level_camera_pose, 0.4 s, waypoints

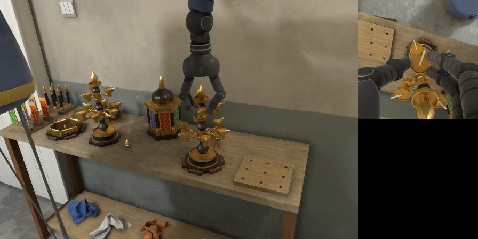R 53 381 858, 1 100 0, -97 1 24, 24, tips 0 -23 176, 15 23 177, -15 24 178. Camera 643, -3 44 90, 100 6 0
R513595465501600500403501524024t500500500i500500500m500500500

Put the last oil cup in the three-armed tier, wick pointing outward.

R502592474500600500403500524009t500518493i500487495m500485495
